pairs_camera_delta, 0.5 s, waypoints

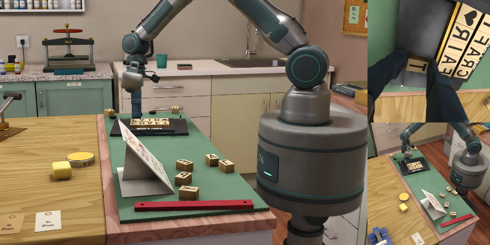R -167 -26 1647, 0 100 6, 5 6 -100, 44. Base. Camera 429, 0 -97 -24

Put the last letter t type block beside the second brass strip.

position x=+1 y=-7 z=-4 rotation rx=-8.9 ry=+0.1 rz=-0.6 | base forward=+1 left=-1 turn_left=+0.0
